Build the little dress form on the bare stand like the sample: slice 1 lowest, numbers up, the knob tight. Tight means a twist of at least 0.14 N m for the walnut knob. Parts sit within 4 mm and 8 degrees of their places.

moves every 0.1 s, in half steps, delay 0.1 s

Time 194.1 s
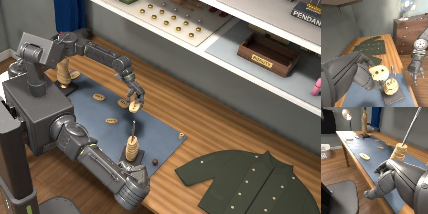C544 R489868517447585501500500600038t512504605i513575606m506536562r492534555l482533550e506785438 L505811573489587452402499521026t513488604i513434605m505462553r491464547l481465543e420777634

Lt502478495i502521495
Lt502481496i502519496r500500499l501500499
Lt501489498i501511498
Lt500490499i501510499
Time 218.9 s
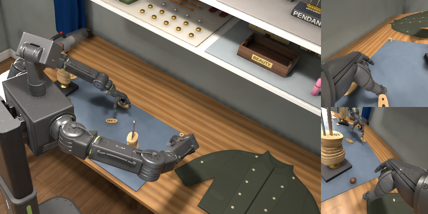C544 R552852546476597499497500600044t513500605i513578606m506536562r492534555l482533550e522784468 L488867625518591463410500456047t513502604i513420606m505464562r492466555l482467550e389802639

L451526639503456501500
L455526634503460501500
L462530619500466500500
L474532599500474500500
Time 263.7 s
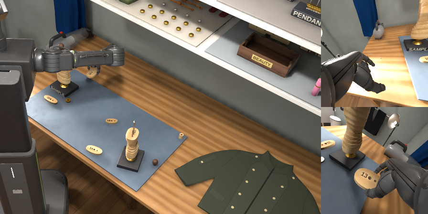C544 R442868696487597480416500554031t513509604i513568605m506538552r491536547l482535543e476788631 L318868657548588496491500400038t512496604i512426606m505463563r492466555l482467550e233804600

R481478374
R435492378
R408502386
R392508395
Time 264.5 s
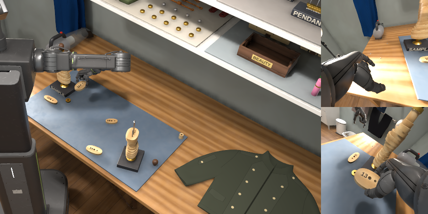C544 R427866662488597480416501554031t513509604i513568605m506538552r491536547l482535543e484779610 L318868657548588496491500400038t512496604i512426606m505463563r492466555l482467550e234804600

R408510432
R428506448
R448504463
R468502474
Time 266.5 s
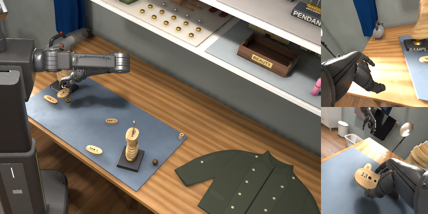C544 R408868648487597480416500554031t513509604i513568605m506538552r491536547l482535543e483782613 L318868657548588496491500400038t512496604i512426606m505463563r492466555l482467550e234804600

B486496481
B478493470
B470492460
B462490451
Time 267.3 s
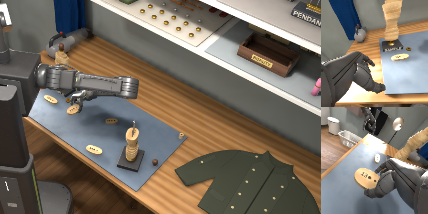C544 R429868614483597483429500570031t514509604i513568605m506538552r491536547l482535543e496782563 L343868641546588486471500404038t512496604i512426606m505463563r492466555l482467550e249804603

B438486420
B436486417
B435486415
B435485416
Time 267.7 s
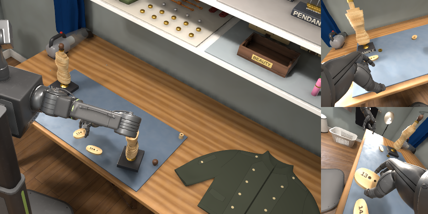C544 R444868572479597487447500585031t514509604i513568605m506538552r491536547l482535543e497782507 L367868617542588476450500414038t512496604i512426606m505463563r492466555l482467550e265804602

B436485417
B439486420
B442487424
B446487430
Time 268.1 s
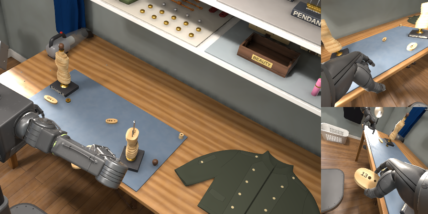C544 R449868525477597493469500595031t514509604i513568605m506538552r491536547l482535543e485782450 L385868588535588467431500428038t512496604i512426606m505463563r492466555l482467550e283804597

Rt500516498i501485498 B450488436
B456489443
B463490452
B471492461
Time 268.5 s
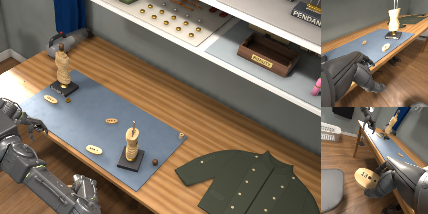C544 R444868488476597497487500599031t513509604i512568605m506538552r491536547l482535543e466782408 L393868562528588461418500442038t512496604i512426606m505463563r492466555l482467550e295804590

B478494471
B486496481
B494498491
hold
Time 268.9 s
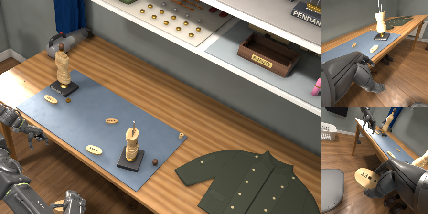C544 R440868471476597499496500600031t513509604i512568605m506538552r491536547l482535543e454782389 L395868549524588458413500450038t512496604i512426606m505463563r492466555l482467550e300804586

hold
hold
Rt500515498
hold
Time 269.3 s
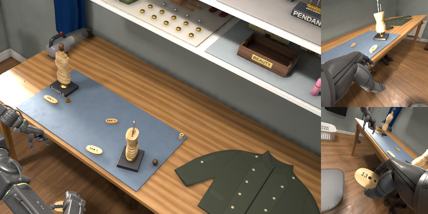C544 R440868471476597499497500600031t513509604i512568605m506538552r491536547l482535543e454782389 L396868549524587458413500450038t512496604i512426606m505463563r492466555l482467550e301804586

hold
hold
hold
R510496510500504500500 L509500504500496500500
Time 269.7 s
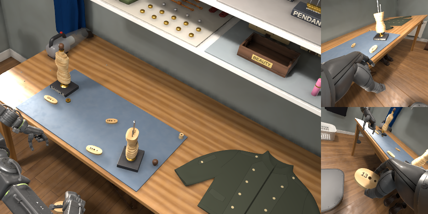C544 R440868471476597499497500600031t513509604i512568605m506538552r491536547l482535543e454782389 L396868549524588458413500450038t512496604i512426606m505463563r492466555l482467550e301804586

R523492522500510500500 L524502510500492500500
R546486543500520500500 L547506520500482500500
R567482559500530500500 L568510529500472500500
R582478576500540500500 L584510536499462498500
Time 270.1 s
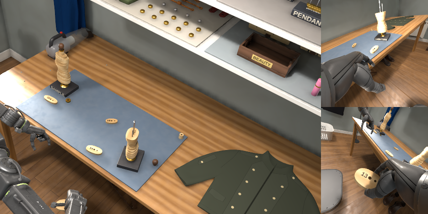C544 R443868474476597500501500600031t513509604i512568605m506538552r491536547l482535543e455783390 L399869551525588459415500447038t512496604i512426606m505463563r492466555l482467550e303806586

R591476583500548500500 L593512540499456498500
R592474584502552499500 L597512540499452498500e581562485
R591474583501554497500 L597512540499450498500
R587474580501554497500 L597512540499448498500
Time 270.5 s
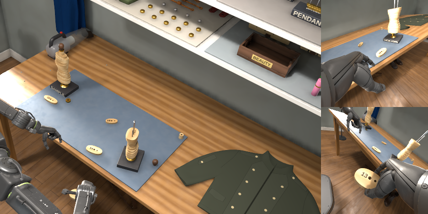C544 R456864486476597505523501597031t513509604i512568605m506538552r491536547l482535543e459786396 L413871557534587464428500431038t512496604i512426606m505463563r492466555l482467550e313815585

R586474578501554497500 L597512540501448497500
R582474576502554499500 L597514540502448499500
R579472573502554499500 L597516540502452499500e602544462
R576472572501556497500 L588522541502458499500e596534463
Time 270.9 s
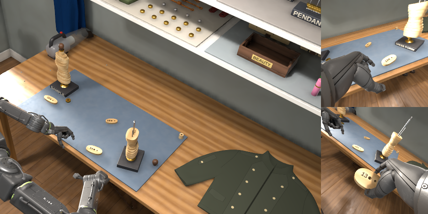C544 R470861498478597511549501587031t513509604i512568605m506538552r491536547l482535543e463791403 L428873563542587474448499414038t512496604i512426606m505463563r492466555l482467550e327824581

R573470572501556497500e526522568 L575528537502466499500e584524466
R570466573501556497500 L553530530
R568462574501554497500 L534528520502488499500
R563456573501554497500 L516520512
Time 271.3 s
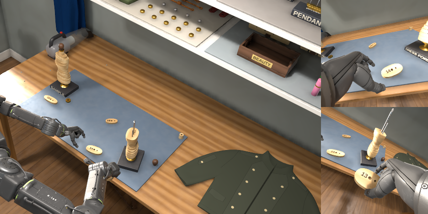C544 R482857509482597517572501569031t513509604i512568605m506538552r491536547l482535543e467794413 L441877569547587483466499406038t512496604i512426606m505463563r492466555l482467550e340828575

R558450573501554497500 L506510506
R554442573501554497500
R549434573499554498500
R538424570499554498500
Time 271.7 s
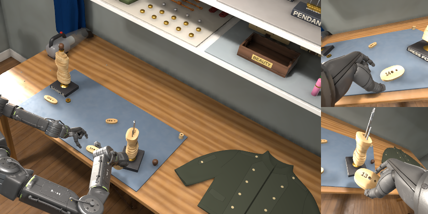C544 R492850521488597522589500546031t513509604i512568605m506538552r491536547l482535543e470797425 L444880571547587484468500405038t512496604i512426606m505463563r492466555l482467550e343829574

R529412569499554498500e516472605
R514402563499554498500e517442602
R501390561500554500500e518398604
R491382558500552500500e512348605
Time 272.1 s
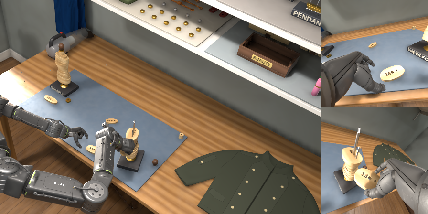C544 R498838532495597524598501519031t513509604i512568605m506538552r491536547l482535543e473794440 L444880571547587484468500405038t512496604i512426606m505463563r492466555l482467550e343829574

R486376553499550498500e496316605
R488380545498546496500e479318596
R491394537498538496500e466346584
R492424527499528498500e467392564
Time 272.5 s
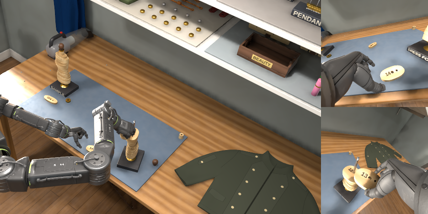C544 R497821541501597524600501493031t513509604i512568605m506538552r491536547l482535543e474770456 L444880571547587484468500405038t512496604i512426606m505463563r492466555l482467550e343829574

R493456520500518500500e474436544
Re484470529
R497494504
hold
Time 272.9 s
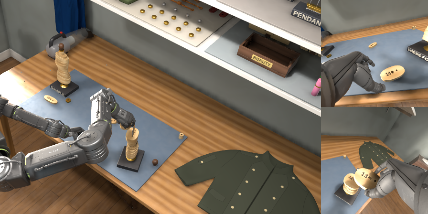C544 R496811545505597524598500480031t513509604i512568605m506538552r491536547l482535543e470756464 L444880571547587484468500405038t512496604i512426606m505463563r492466555l482467550e343829574

hold
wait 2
Rt499515498i502485498
L501498497
hold
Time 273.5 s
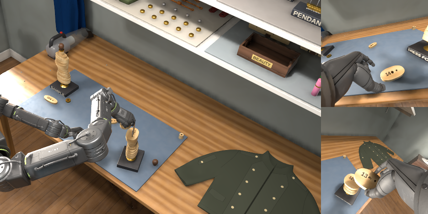C544 R496811545505597524598500479031t512509604i512568605m506538552r491536547l482535543e469756464 L444880571547587484468500405038t512496604i512426606m505463563r492466555l482467550e343829574

hold
Rt502515498
hold
hold
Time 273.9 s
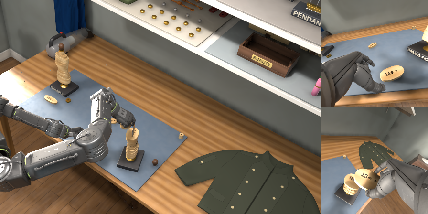C544 R496811545505597524598500479031t511509604i513568605m506538552r491536547l482535543e469756464 L444879571547587484468500405038t512496604i512426606m505463563r492466555l482467550e343829574

hold
hold
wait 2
Rt503515499
R500496496
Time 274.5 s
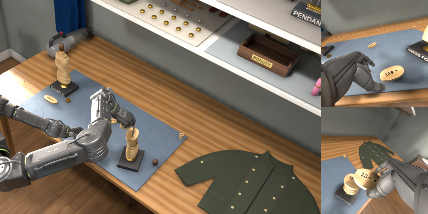C544 R496811545505597524598500479031t512509604i513568605m506538552r491536547l482535543e469756464 L444879571547587484468500405038t512496604i512426606m505463563r492466555l482467550e343829574

R501492490501502497500e498490496
R504488482504504495500t501516498i501484498e499484489
R504488475506506494500t501517498i501483498e499480482
R504494475507506496500e500482479
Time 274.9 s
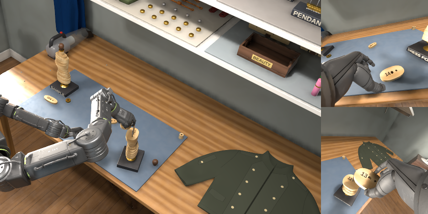C544 R497810544506597525598499478031t513509604i513568605m506538552r491536547l482535543e469754463 L444880571547587484468500405038t512496604i512426606m505463563r492466555l482467550e343829574

R503504480505506497500t501518498e500488491
R502510487e497492499
R500508496t500517498i501484498
hold
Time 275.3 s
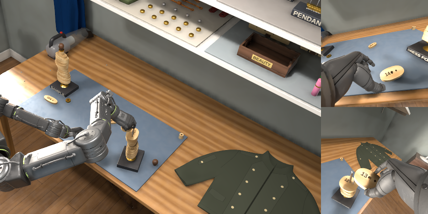C544 R498811541509596527597498475030t513509605i512568606m506538552r491536547l482535543e469752461 L444879571547587484468500405038t512496604i512426606m505463563r492466555l482467550e343829574

Ri502482497
hold
hold
Ri502483498
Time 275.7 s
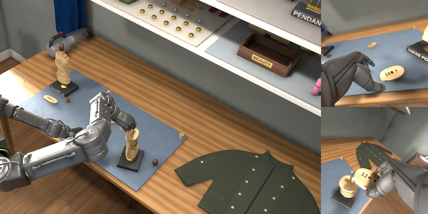C544 R498811541509596527597498475030t513509605i512568606m506538552r491536547l482535543e469752461 L444879571547587484468500405038t512496604i512426606m505463563r492466555l482467550e343830574

Rt501516498i502485498
Ri502484498
Rt501518498i501482497
Rt501519497i501480496
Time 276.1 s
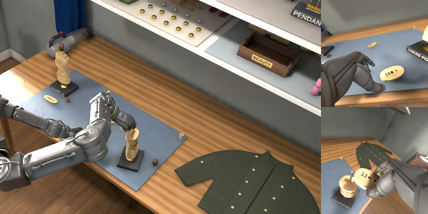C544 R498811541509596527597498475031t513509605i513568606m506538552r491536547l482535543e469752461 L444879571547587484468500405038t512496604i512426606m505463563r492466555l482467550e343830574

hold
Ri502481497
R503500505t501518497i502483497
R507500517t501516498i502485498e492496523
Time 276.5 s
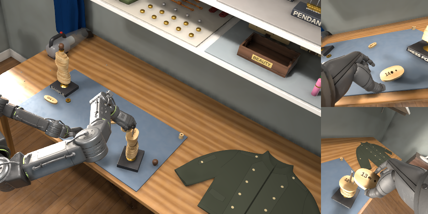C544 R498811541509596527597498475030t513509604i513567605m506538552r491536547l482535543e469752461 L444879571547587484468500405038t512496604i512426606m505463563r492466555l482467550e343830574

R517500536e484494545
R526498556498500501500t501515498i501486498e476500565
R529502566497500499500t501516498i501485498 L497500499
R529508566
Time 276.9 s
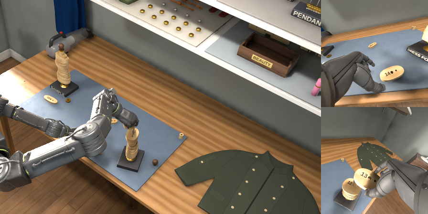C544 R501812547508596526597499475031t513509604i513568606m506538552r491536547l482535543e467751466 L444879571547587484468500405038t512496604i512426606m505463563r492466555l482467550e343829574

R521516550t501517498i501484497
R514520529
R504518511
hold
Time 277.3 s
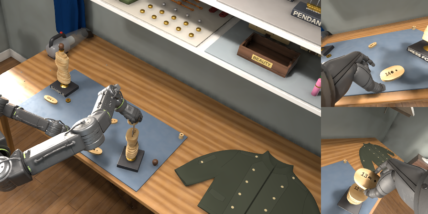C544 R504814555508596525597498475031t513509604i513568605m506538552r491536547l482535543e464755475 L444880571547587484468500405038t512496604i512426606m505463563r492466555l482467550e343830574

R499504498500500500500
hold
Rt501516498i501485498
hold
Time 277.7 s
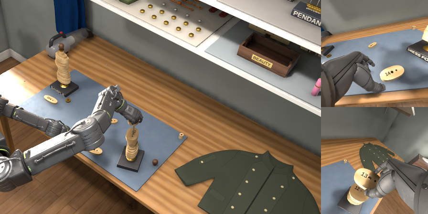C544 R505815555508596525597498475031t513509604i513568605m506538552r491536547l482535543e464756476 L444880571547587484468500405038t512496604i512426606m505463563r492466555l482467550e343830574

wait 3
R498498496
hold
hold
Rt501515498i502486498
hold
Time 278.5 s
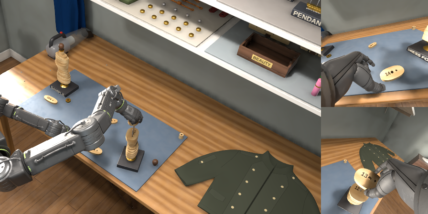C544 R505815555508596525597498475031t513509604i512568605m506538552r491536547l482535543e464756476 L444880571547587484468500405038t512496604i512426606m505463563r492466555l482467550e343830574

R496502497
R496504497i502485498
R496506497t501516498i502484498
R499506498t501517498i501483498
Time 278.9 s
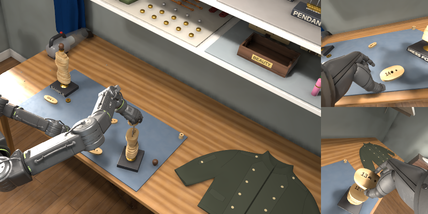C544 R504816555508596525597498475031t513509604i513568605m506538552r491536547l482535543e464756476 L444880571547587484468500405038t512496604i512426606m505463563r492466555l482467550e343830574

R499504498
R499504498i501482497
R498504496
R498506496
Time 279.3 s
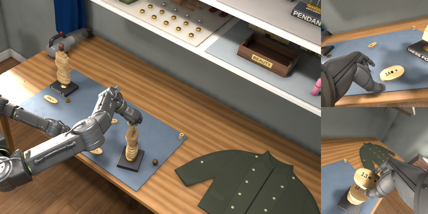C544 R505817555508596525597498475031t513509604i512568605m506538552r491536547l482535543e464757476 L444880571547587484468500405038t512496604i512426606m505463563r492466555l482467550e343830574

R498506496i502484498
R497508499
R497508499t501515498i501485498
R497510499t501517498i501483497
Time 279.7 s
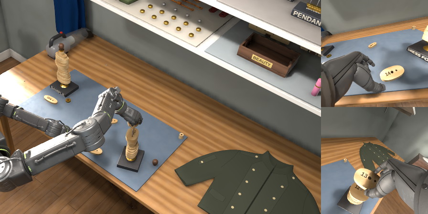C544 R505818555508596525597498475031t513509604i513568606m506538552r491536547l482535543e464757476 L444880571547587484468500405038t512496604i512426606m505463563r492466555l482467550e343830574

R498510496
R498510496
R498508496
R499506498t501516498i501485498
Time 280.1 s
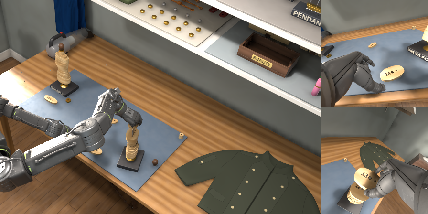C544 R504820555508596525597498475031t513509604i512567605m506538552r491536547l482535543e465758477 L444880571547587484468500405038t512496604i512426606m505463563r492466555l482467550e343830574

hold
hold
Rt501515498i502486498
hold
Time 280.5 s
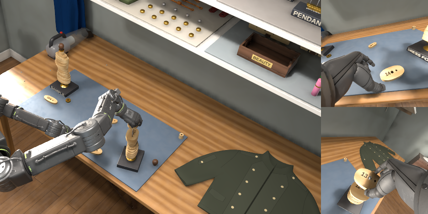C544 R505821555508596525597498475031t513509604i512568605m506538552r491536547l482535543e465759477 L444880571547587484468500405038t512496604i512426606m505463563r492466555l482467550e343830574

Rt501514498
Rt501516498i502484498
Rt501517498i502483498
Ri501483497
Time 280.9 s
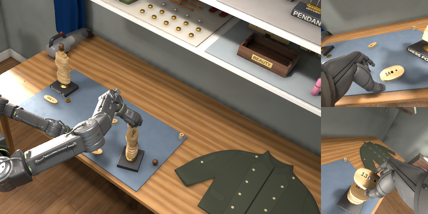C544 R505821555508596525597498475031t513509604i513568605m506538552r491536547l482535543e465759477 L444880571547587484468500405038t512496604i512426606m505463563r492466555l482467550e343830574

Rt501518498
Ri501482497
Rt501517498i502484498
Rt501516498i502486498
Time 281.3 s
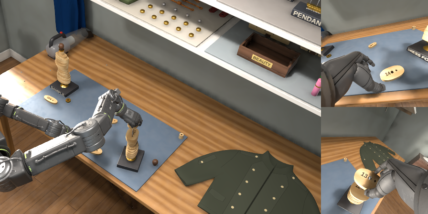C544 R505821555508596525597498475031t513509604i512567605m506538552r491536547l482535543e465759477 L444880571547587484468500405038t512496604i512426606m505463563r492466555l482467550e343830574

R496498497504498498500t501515498 L507502496
R496498497510498497500 L516504496
R497500495515500494500t501517498i501484498 L534512491499502498500
R497502495519500494500t501517498i501483497e508496482 L551520488
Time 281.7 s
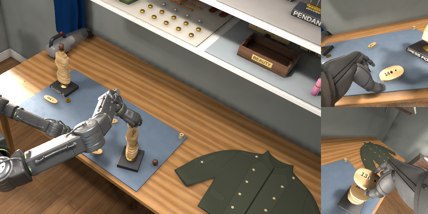C544 R504820555509596527597498476031t513509604i513568605m506538552r491536547l482535543e465758476 L445880570547587484468500405038t512496604i512426606m505463563r492466555l482467550e344830573

R499506494524500494500i501482497 L560528485
R497508495530498493500 L560534485500502500500
R498514492535498492500i502484498 L546536488
R496516493539498492500e526534456 L530538493
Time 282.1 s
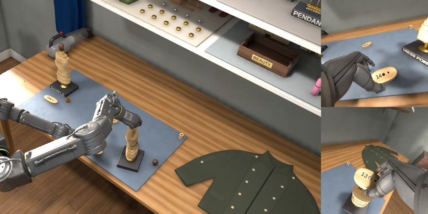C544 R505821555512592538597497476031t513509604i512568605m506538552r491536547l482535543e467758472 L453884569547586483467500406038t512496604i512426606m505463563r492466555l482467550e351831569

R496518493539500492500t501515498i502485498e525542454 L513534495
R494518494538500491500e524554457 L505528497t500498500
R495520496520500496500t502516498i501484497 L500518500t500493500i500505500
R497520499496500502500 Lt500488500i500510500
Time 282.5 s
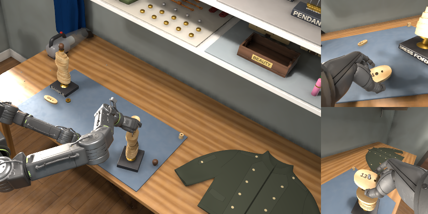C544 R505824554516582555597498475031t513509604i513568605m506538552r491536547l482535543e470763465 L457890568547586483466500406038t513496604i512426606m505463563r492466555l482467550e356832565

R498524501484500504500
R498530501 L497502499t500496500i500509500
R498540501 Lt499498500i500503500
R497548499 Lt499497500i500503500
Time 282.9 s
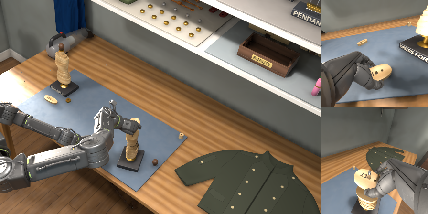C544 R504827554515583553597498476031t514509604i513568605m506538552r491536547l482535543e471766466 L457890568547586483467500406027t513487605i513431606m505463563r492466555l482467550e356833565

R497552499e497528515 Li500504500
R497550499t499516498i501485498e496524514 Li500503500
R497540499
R497528499t499513499i501487499 Lt500493499i501505499m500500499l500500499
